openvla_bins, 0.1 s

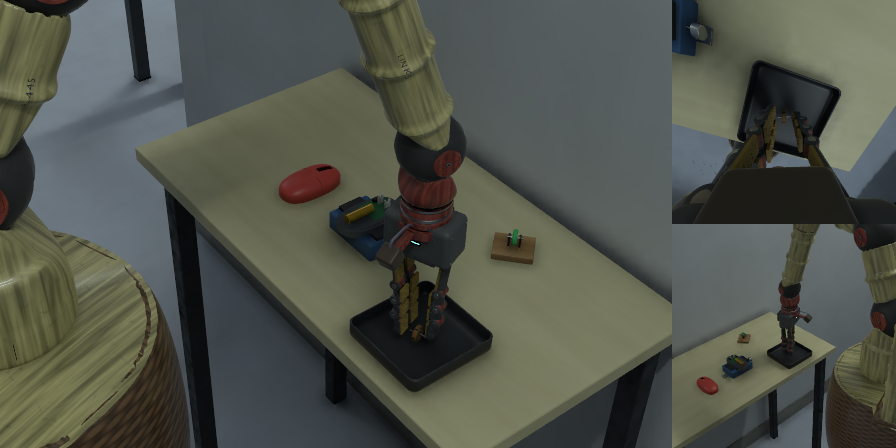R 108 123 1455, 0 77 64, 84 34 -41, 26. Camera 1063, 0 -77 -64

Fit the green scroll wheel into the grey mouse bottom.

128 128 128 128 128 128 50
